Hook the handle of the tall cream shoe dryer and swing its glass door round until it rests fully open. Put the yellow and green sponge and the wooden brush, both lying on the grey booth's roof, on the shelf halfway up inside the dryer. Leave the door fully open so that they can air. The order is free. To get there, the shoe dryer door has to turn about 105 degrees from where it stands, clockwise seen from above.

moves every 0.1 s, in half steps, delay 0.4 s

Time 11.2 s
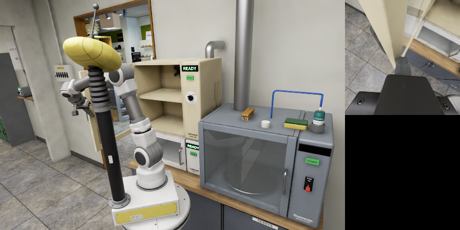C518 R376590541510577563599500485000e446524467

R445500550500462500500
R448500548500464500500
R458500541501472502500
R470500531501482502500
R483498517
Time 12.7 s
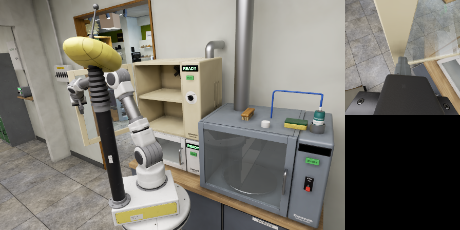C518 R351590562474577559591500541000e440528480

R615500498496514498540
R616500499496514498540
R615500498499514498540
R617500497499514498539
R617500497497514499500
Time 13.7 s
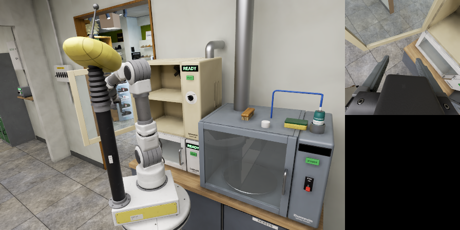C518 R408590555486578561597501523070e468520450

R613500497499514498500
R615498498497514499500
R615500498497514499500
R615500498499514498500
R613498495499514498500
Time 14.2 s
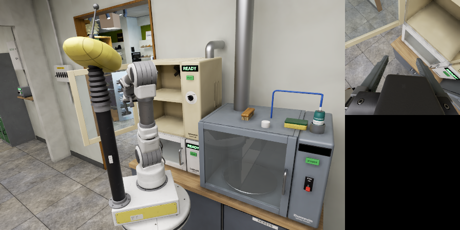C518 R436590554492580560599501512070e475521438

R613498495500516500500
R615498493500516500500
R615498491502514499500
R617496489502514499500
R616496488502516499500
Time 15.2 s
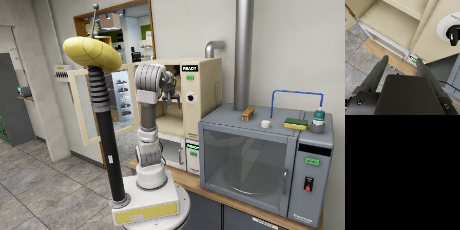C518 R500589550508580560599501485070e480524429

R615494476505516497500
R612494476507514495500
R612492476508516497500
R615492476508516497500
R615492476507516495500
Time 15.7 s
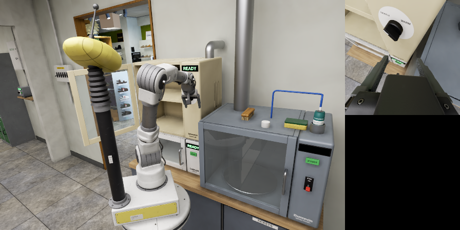C518 R530588545517577562596501472070e483525429

R613492477507514495500
R613492477508514494500
R616494478508516494500
R613494477507516495500
R607492479507516495500
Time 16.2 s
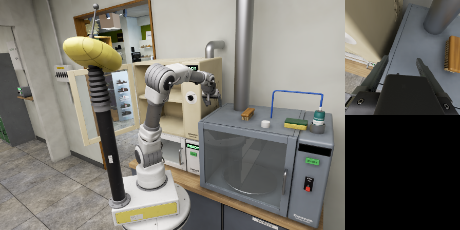C518 R557586539526573563592501461070e490525432

R598494480507514495500
R582494485505512497500
R562496488503508498500
R537498494502506496500
hold
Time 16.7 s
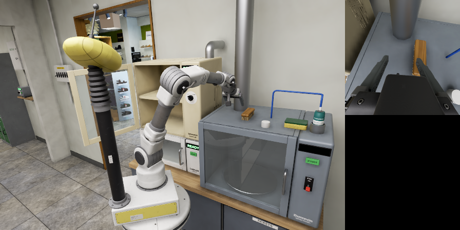C518 R590584532538567563585500448070e504530433

R500498500
hold
R500504500
R506526513
R514554524500498500500
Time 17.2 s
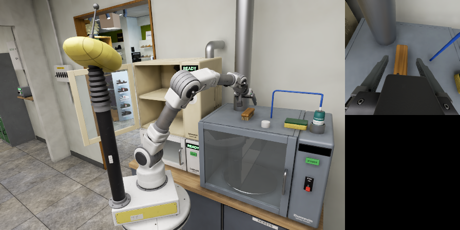C518 R603583530544564563582500442070e511533434

R519568531
R517568527
R513554522
R511542516
R506522508
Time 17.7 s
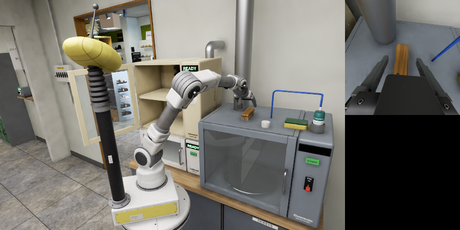C518 R605588532544564563582500443070e514535435

R501508502
hold
R500500500500500500460
hold
hold
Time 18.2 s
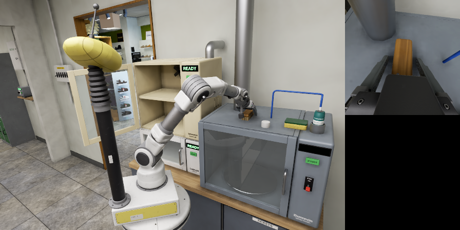C518 R608601537544564563582500443070e521539439

hold
hold
hold
R500498500
R498482497
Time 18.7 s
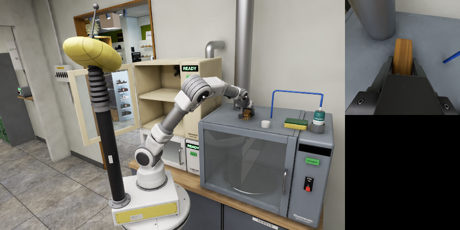C518 R608602537544564563582500443046e521539439

R495462493
R494450492
R494452492
R497468495
hold
R500498500
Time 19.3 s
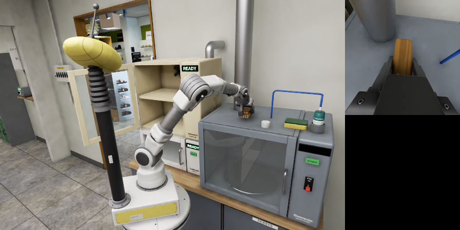C518 R608596536544564563582500443043e520538438

hold
R496500498
R469498497497500502500
R436496496492502503500
R405496493490504502500
R394498491489504505500
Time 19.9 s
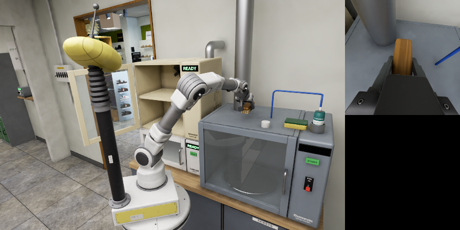C518 R607591535544564563582500443043e517536438

R397498491489504505500
R405498493491502504500
R411498494491502504500
R415500493492502506500e431484499
R418500494491502504500e454496476
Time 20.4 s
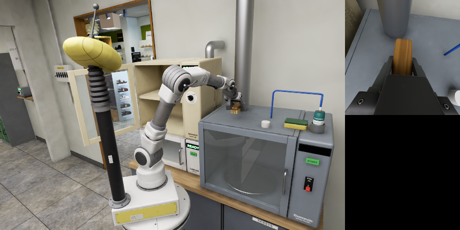C518 R592590534544568559581498442043e502528439

R415496493492502503500e466502458
R403494494491504504500e466504455
R391492498491504504500e466504458
R389494502491502504500e472504463
R388494507492502506500e478504469
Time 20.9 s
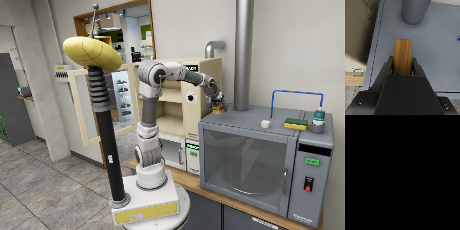C518 R568590533543574551579496439043e481522440

R388492514493502505500
R389492526
R393490535499500503500
R395486546
R400484555501498502500
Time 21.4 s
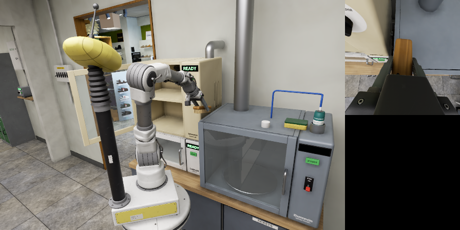C518 R539589532542580543578493437043e473523430

R409478566504496499500
R422474574506496498500
R432466584509496499500
R443464593510496498500
R456462598512496496500
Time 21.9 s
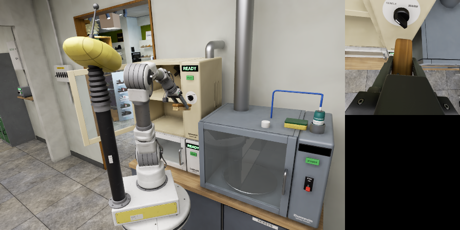C518 R513587541541581541577493437043e470522433

R467466603513496494500
R478472608513498494500
R484482613511498495500
R492490615509496496500
R495498613509496496500
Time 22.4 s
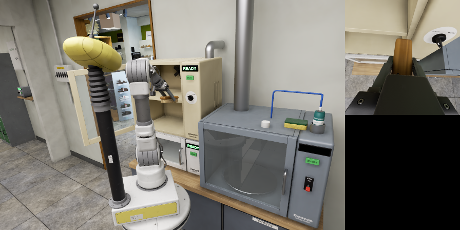C518 R494578565542577549579496439043e468520449

R498500613509498496500
R498502613509498496500
R499502610508498497500
R498504606508498497500
R497510594508498497500
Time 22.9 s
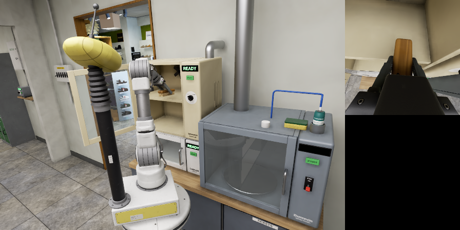C518 R490574594544571556580498440043e466522474

R499518579
R500524556504498499500
R502530535
R503524515
hold
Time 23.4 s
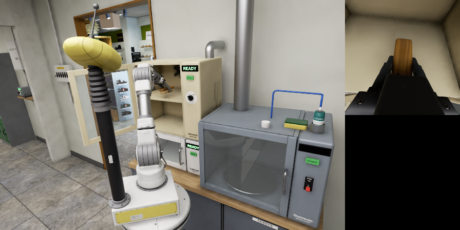C518 R489575620544566560581499441043e464532499

R500502500
hold
hold
R500500500500500500523
hold
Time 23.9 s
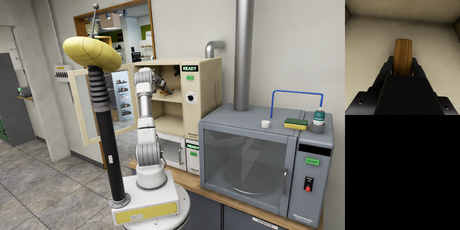C518 R490581632544564562581500442043e464537506

hold
hold
R494488487
R482466464500502500500
R478450437500506500500
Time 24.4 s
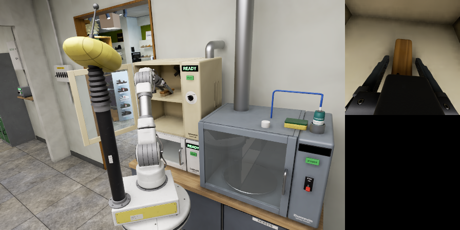C518 R490581632544564562581500442066e464537506

R485448415500508500500
R500458402500514500500
R519470394500518500500
R530484392500522500500
R537492392501522502500
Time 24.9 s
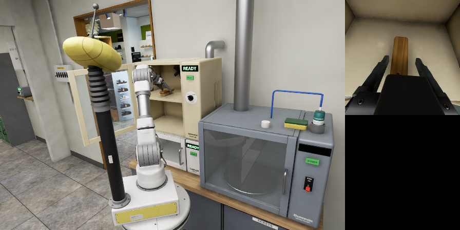C518 R486574622546564561580500440066e463533500

R538496391501524502514
R542496393498524501500
R544496394498524501500
R546494395500524500500
R552496396500524500500
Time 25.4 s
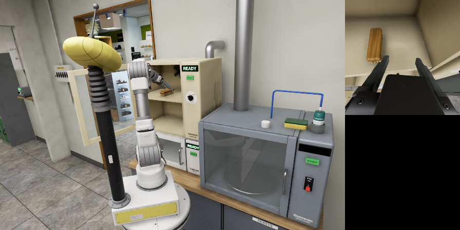C518 R492568594555564554569502427066e463523477

R558498401500524500500
R565498404500524500500
R573500408499524498500
R577502415499524498500
R582504421499524498500
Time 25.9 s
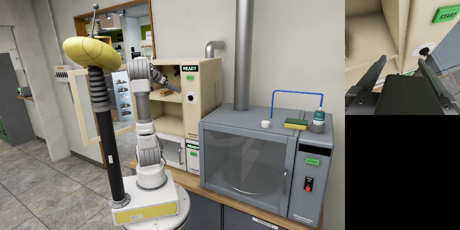C518 R505567566565564541552503415080e468520457

R590506426499524498500
R593510433500524500500
R595510441500524500500
R599512443499524498500
R601514449499524498500
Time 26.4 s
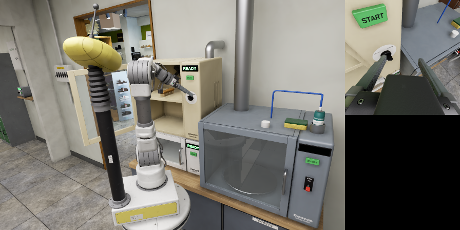C518 R525567543573563526532502405080e471520442

R602516454499526498500
R604516457499526498500
R605516459499524496500
R602516458499524496500
R605516459499524498500
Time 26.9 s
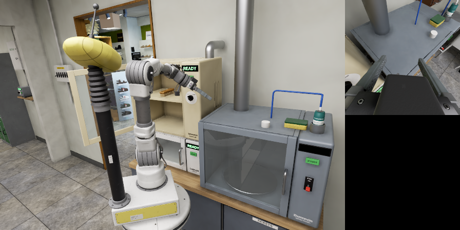C518 R551570528577563510511502401080e471520442

R602516461499524498500
R604516460499524498500
R602516461501524497500
R603516463501524497500
R602516461499524498500
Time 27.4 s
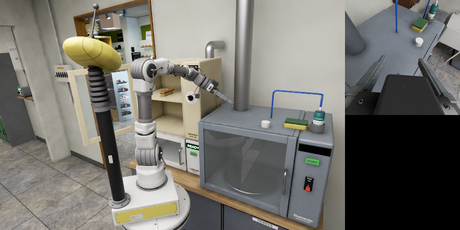C518 R578575517578561491488501401080e472520457

R602516461499524498500
R604516460499524498500
R603516463499522498500
R599516463499522498500
R590514464499522498500
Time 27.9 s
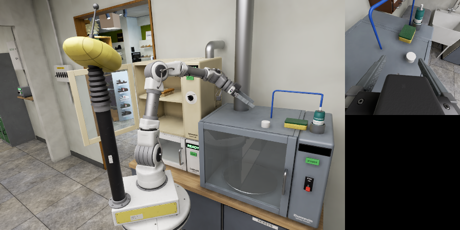C518 R603579507576560475468500405080e483525479

R577510471499518498500
R564508477501514497500
R545506484501510497500
hold
R503500498
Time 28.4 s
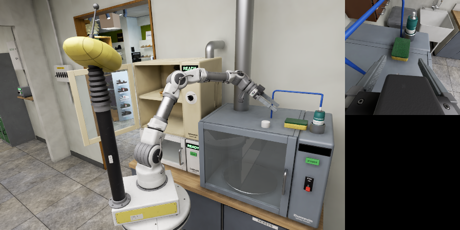C518 R629583497569560459449500414080e505539495

hold
R500500500
R505516497
R516542489500502500500
R526564482
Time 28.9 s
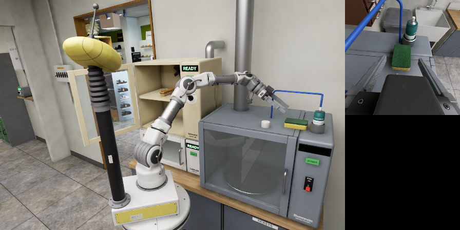C518 R638584493566559453442500418080e515547497

R530568479
R524558481
R520546486
R512528492
R505514497
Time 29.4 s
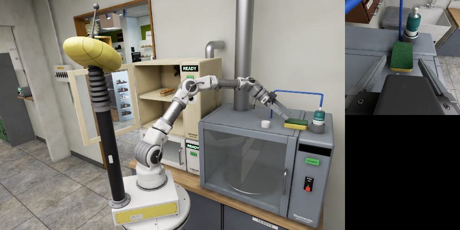C518 R642594490566559453441500419080e518550498

hold
hold
R500498500500500500470
hold
hold
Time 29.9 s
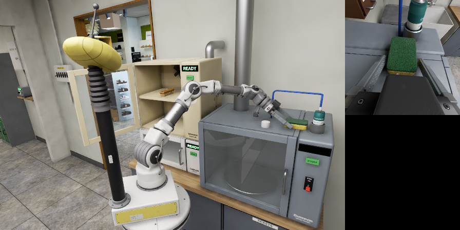C518 R646602488566559453442500419080e522554498

hold
hold
hold
R498490501
R493472505
